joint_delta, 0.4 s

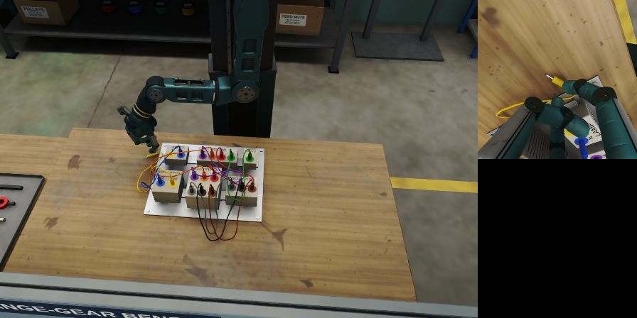R joints 86 -5 104 12 -60 162, 121 -337 891, 0 0 -100, -34 94 0, 26, tips 0 29 107, 15 9 153, -15 9 153. Torso joints 825. Base. Camera 988 -69 1866, -63 3 -77, 5 100 0

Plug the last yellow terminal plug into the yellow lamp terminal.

R495499467492532512500t500500500i500500500m500500500
